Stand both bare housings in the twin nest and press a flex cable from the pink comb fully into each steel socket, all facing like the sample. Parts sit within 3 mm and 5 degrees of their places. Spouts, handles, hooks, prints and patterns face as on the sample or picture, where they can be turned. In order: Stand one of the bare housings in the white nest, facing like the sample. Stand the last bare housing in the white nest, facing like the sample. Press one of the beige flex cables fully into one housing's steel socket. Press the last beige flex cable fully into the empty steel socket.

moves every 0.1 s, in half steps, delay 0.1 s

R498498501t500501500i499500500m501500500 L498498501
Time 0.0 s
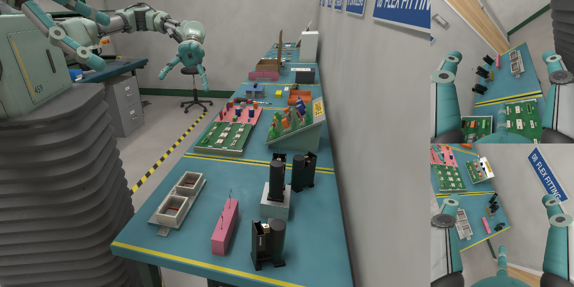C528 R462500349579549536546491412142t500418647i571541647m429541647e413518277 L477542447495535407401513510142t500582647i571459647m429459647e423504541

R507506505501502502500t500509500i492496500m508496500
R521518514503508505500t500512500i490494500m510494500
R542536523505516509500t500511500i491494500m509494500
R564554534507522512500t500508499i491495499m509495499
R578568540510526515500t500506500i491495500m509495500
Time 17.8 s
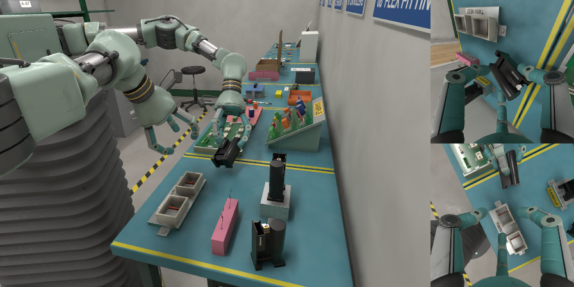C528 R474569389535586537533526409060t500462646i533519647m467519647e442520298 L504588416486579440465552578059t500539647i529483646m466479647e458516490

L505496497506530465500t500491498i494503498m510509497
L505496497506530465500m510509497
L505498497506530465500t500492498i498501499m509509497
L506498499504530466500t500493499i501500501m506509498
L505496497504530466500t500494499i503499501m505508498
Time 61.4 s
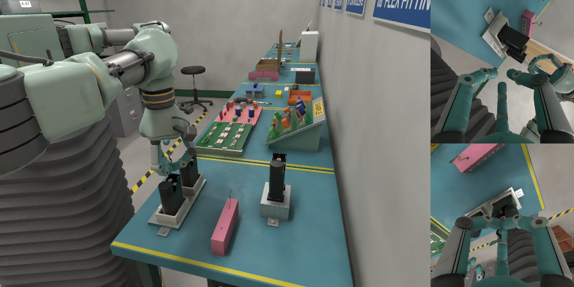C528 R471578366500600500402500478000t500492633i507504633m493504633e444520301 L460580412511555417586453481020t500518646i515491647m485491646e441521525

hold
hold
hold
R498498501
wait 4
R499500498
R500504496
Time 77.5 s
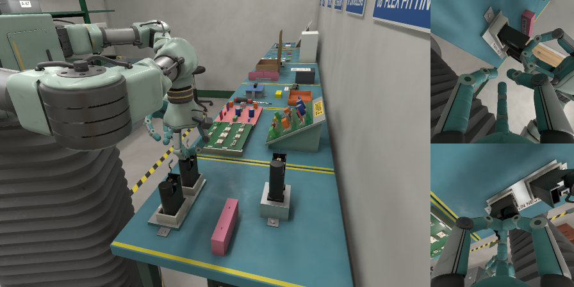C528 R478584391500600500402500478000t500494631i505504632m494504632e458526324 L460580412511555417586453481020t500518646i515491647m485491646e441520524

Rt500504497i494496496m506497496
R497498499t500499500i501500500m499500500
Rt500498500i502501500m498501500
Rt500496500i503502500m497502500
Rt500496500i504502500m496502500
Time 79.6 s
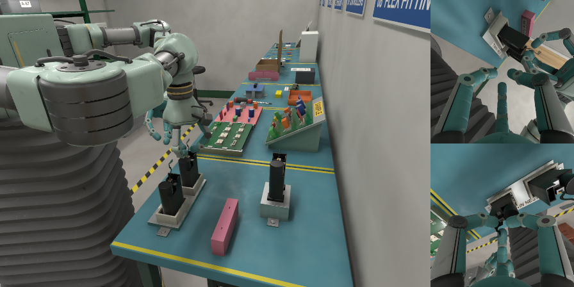C528 R478581391500600500402500478016t500484633i514508632m486508633e459524324 L460579413511555417586453481024t500521646i517490647m483490646e441520525

R494438492t500484501i514508501m486508501 L509468543
R489436479 L511468542i505497500
R488438465 L510472536
R486450462i503502501 L505480522
R489464467
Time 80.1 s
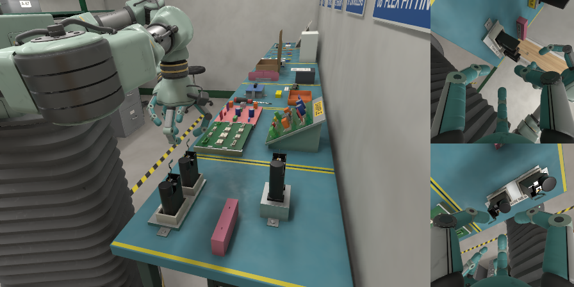C528 R477568387500600500402500478048t500468634i528516633m472516634e457516321 L463573422511555417586453481050t500533646i529484647m472484646e440498523

R491478480
hold
hold
hold
hold
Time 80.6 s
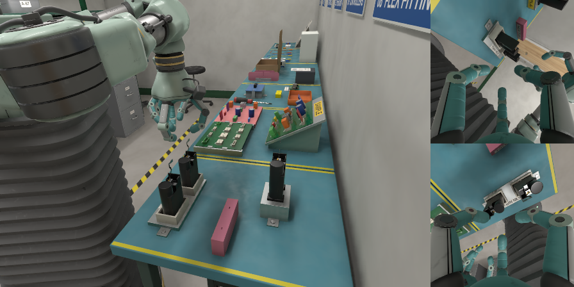C528 R476565384500600500402500478049t500467634i529516634m472516634e455513317 L464572423511555417586453481050t500533646i529483647m472484646e439493522

hold
hold
hold
hold
hold
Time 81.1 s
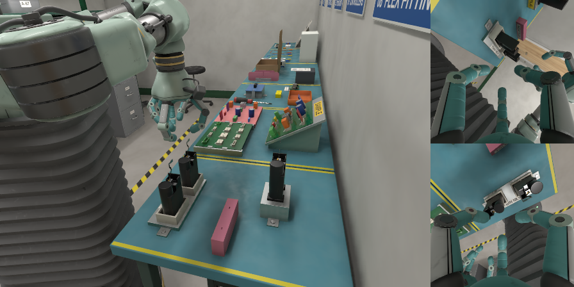C528 R476565384500600500402500478049t500467634i529516634m472516634e455513317 L463572423511555417586453481050t500533646i529483647m472484646e439493522

hold
hold
hold
hold
hold
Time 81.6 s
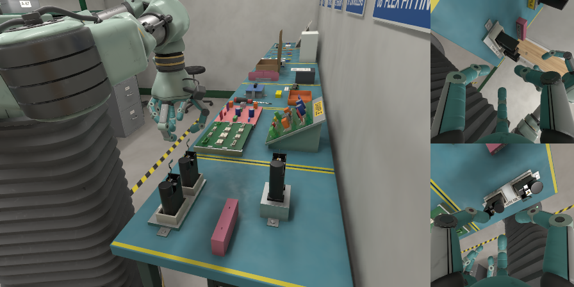C528 R476565384500600500402500478049t500467634i529516634m472516634e455513317 L463572423511555417586453481050t500533646i529483647m472484646e439493522

done
